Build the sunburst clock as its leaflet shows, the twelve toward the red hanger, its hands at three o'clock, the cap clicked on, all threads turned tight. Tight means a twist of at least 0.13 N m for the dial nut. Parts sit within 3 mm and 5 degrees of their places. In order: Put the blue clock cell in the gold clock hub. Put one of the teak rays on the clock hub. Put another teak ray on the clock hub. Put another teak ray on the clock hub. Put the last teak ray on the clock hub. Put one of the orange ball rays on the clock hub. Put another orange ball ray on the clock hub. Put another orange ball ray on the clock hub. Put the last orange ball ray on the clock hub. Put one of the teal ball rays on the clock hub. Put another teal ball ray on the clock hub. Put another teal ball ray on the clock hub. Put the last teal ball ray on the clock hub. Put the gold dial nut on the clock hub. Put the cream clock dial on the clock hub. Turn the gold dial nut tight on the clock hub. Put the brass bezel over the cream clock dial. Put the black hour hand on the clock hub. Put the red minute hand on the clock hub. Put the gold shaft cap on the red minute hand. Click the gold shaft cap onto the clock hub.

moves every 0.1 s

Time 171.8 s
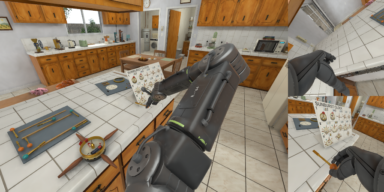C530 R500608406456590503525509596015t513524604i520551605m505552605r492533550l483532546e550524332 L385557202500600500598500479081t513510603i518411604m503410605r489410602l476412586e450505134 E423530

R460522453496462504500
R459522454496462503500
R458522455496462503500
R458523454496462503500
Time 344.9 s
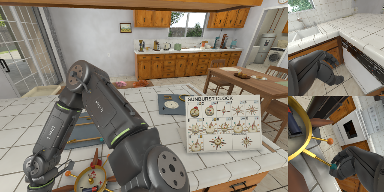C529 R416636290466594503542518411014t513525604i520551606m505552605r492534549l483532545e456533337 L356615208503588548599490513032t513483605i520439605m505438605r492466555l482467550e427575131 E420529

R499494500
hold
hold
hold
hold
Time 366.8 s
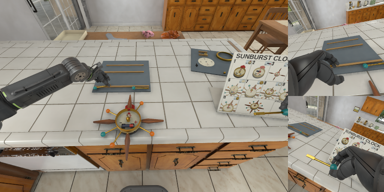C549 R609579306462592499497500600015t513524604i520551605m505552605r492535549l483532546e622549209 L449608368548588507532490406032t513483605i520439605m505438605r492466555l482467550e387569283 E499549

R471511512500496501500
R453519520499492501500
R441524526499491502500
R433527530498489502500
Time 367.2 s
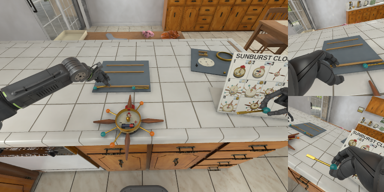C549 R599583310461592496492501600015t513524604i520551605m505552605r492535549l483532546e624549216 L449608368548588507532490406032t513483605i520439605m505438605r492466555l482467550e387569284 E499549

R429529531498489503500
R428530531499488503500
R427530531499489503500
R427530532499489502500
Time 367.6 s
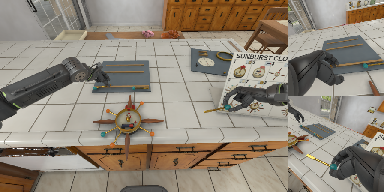C549 R574594321460591487477504597015t513524604i520551605m505552605r492535549l483532546e627550236 L449608368548588507532490406032t513483605i520439605m505438605r492466555l482467550e387569283 E499549

R427530532499489502500
R427530532499488502500
R427529532499488502500e479521579
R427530532499489502500e471521578
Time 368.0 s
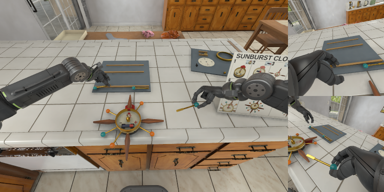C549 R550604331460589480464505593015t513524604i520551605m505552605r492535549l483532546e624557261 L449608368548588507532490406032t513483605i520439605m505438605r492466555l482467550e387569283 E499549

R427529532499489501500e464519576
R427530532499489501500
R429530531499489501500
R439534524499491501500
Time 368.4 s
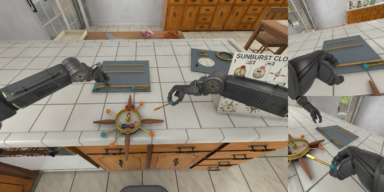C549 R527614341462588472452507588015t513524604i520551605m505552605r492535549l483532546e611564284 L449608368548588507532490406032t513483605i520439605m505438605r492466555l482467550e387568283 E499549

R452537516499494501500
R468537506
R481534500
R492523497
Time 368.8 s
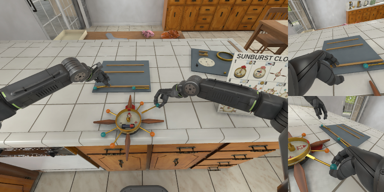C549 R514626345463587469447508585015t513524604i520551605m505552605r492535549l483532546e601571293 L449608368548588507532490406032t513483605i520439605m505438605r492466555l482467550e388568283 E499549

R497512498
R499504499501500500500
R500501499
hold
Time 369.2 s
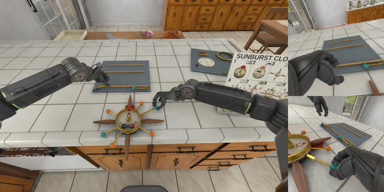C549 R513629345463588469447507585015t513524604i520551605m505552605r492535549l483532546e600573293 L449608368548588507532490406032t513483605i520439605m505438605r492466555l482467550e387568283 E499549

hold
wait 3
R502499499
hold
hold
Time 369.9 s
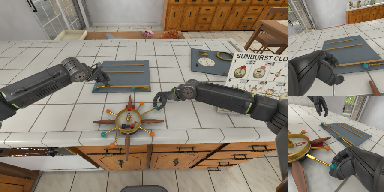C549 R513629345463588470447507585015t513524604i520551605m505552605r492535549l483532546e600573293 L449608368548587507532490406032t513483605i520439605m505438605r492466555l482467550e387568283 E499549

R501500499
hold
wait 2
R498499499501500499500
R496499499501500498500
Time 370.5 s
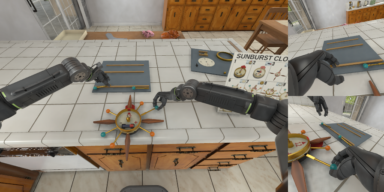C549 R513629345463588470447507585015t513524604i520551605m505552605r492535549l483532546e600573293 L449608368548588507532490406032t513483605i520439605m505438605r492466555l482467550e387568283 E499549

hold
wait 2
R500499499
hold
hold
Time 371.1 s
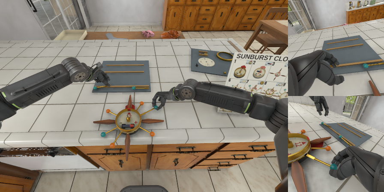C549 R512629345465589470448507585015t513524604i520551605m505552605r492535549l483532546e599573294 L449608368548588507532490406032t513483605i520439605m505438605r492466555l482467550e387568283 E499549

hold
R498499498
R497499497
R495499496
R496499496
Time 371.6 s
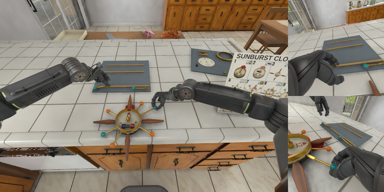C549 R511629344465589470448507585015t513524604i520551605m505552605r492535549l483532546e599573294 L449608368548588507532490406032t513483605i520439605m505438605r492466555l482467550e387568283 E499549

R497499496
hold
hold
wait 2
R498499498
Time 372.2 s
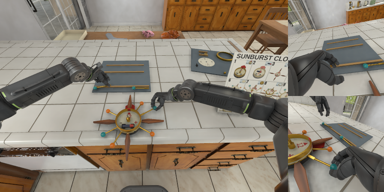C549 R511629344465589470448507585015t513524604i520551605m505552605r492535549l483532546e599573294 L449608368548588507532490406032t513483605i520439605m505438605r492466555l482467550e387568283 E499549

R496499497
R495499496
R494499495e497499503
R500499499e498502501
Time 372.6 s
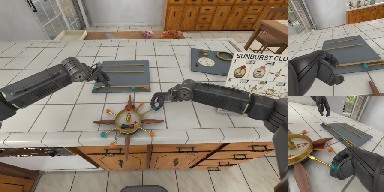C549 R510629343465589470448507585015t512524604i520550605m505552605r492535549l483532546e598573294 L449608368548588507532490406032t513483605i520439605m505438605r492466555l482467550e387568282 E499549

Re500500500
hold
Ri499496499
hold
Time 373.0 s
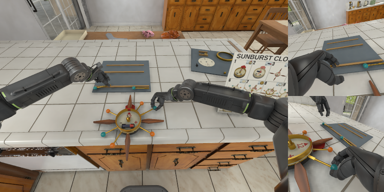C549 R510629344465589470448507585015t511524604i520549605m505553605r492535549l483532546e599573294 L449608368548587507532490406032t513483605i520439605m505438605r492466555l482467550e387568283 E499549

hold
R504500501m500493497
R507499503
R508499503
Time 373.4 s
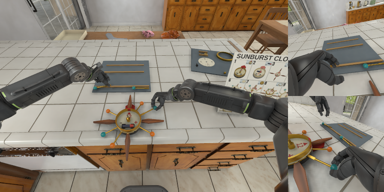C549 R511629344465589470448507585015t512524604i520550605m505553605r492535549l483532546e599573294 L449608368548587507532490406032t513483605i520439605m505438605r492466555l482467550e387568283 E499549

hold
hold
hold
hold
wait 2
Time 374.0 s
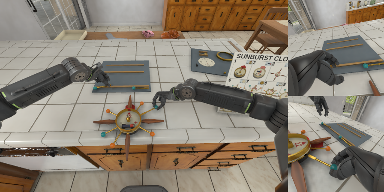C549 R513629345465589470448507585015t512524604i520550605m505553605r492535549l483532546e599572294 L449608368548587507532490406032t513483605i520439605m505438605r492466555l482467550e387568283 E499549

R499500499498499499500
R499500499495499499500
R498500500492498498500
R498500500491497498500
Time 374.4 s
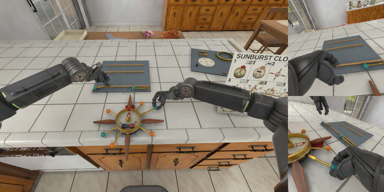C549 R512629345466588466447512584015t512524604i520550605m505553605r492535549l483532546e598572295 L449608368548588507532490406032t513483605i520439605m505438605r492466555l482467550e387568283 E499549

R498500500491497498500
R498499499493498498500
R499499499495499499500
hold
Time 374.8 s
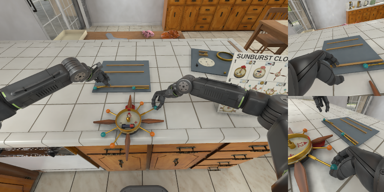C549 R512629345469585457445520581015t512524604i520550605m505553605r492535549l483532546e595572297 L449608368548588507532490406032t513483605i520439605m505438605r492466555l482467550e387568283 E499549

hold
hold
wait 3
R499499498
R498499497501499499500
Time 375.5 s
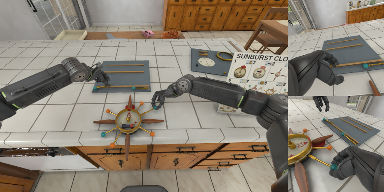C549 R512629345469585457445521581015t512524604i520550605m505553605r492535549l483532546e595572297 L449608368548587507532490406032t513483605i520439605m505438605r492466555l482467550e387568283 E499549

R496499496
R496499496
hold
hold
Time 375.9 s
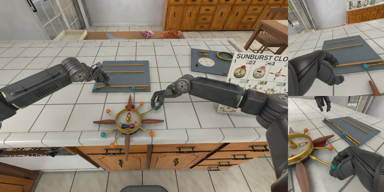C549 R511629344470585457444521580015t512524604i519549605m505553605r492535549l483532546e594572298 L449608368548588507532490406032t513483605i520439605m505438605r492466555l482467550e387568283 E499549

hold
hold
R502499500
R505499501
R505500502
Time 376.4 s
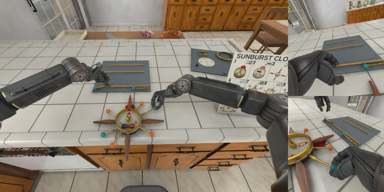C549 R512629344470585457444521580015t512524604i520550605m505553605r492535549l483532546e595572298 L449608368548587507532490406032t513483605i520439605m505438605r492466555l482467550e387568283 E499549

hold
hold
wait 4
R499499498
R497499497499500501500
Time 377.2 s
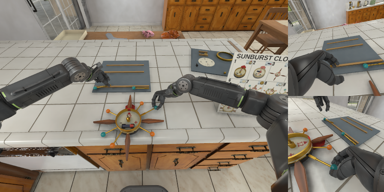C549 R512629345470585457444521580015t512524604i520550605m505553605r492535549l483532546e595572297 L449608368548587507532490406032t513483605i520439605m505438605r492466555l482467550e387568283 E499549

R495499496
R495499496
hold
hold
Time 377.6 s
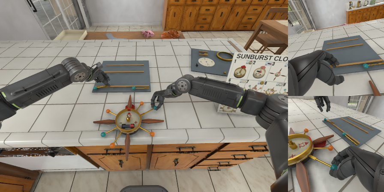C549 R511629344470585456444521580015t512524604i519549605m505553605r492535549l483532546e595573298 L449608368548588507532490406032t513483605i520439605m505438605r492466555l482467550e387568283 E499549

hold
hold
R501499499
R503499501
hold
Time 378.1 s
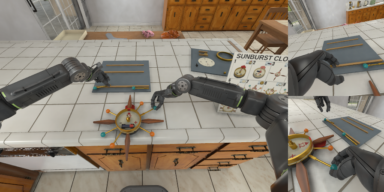C549 R511629344469585456444521580015t512524604i520550605m505553605r492535549l483532546e595573297 L449608368548588507532490406032t513483605i520439605m505438605r492466555l482467550e387568283 E499549

hold
hold
hold
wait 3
R501499498503500502500
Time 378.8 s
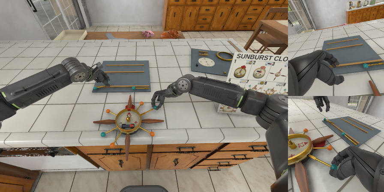C549 R511629345469585456444521580015t512524604i520550605m505553605r492535549l483532546e595573297 L449608368548587507532490406032t513483605i520439605m505438605r492466555l482467550e387568283 E499549

R502498497506500503500
R502497497508500504500
R500497496507500504500
R498498496
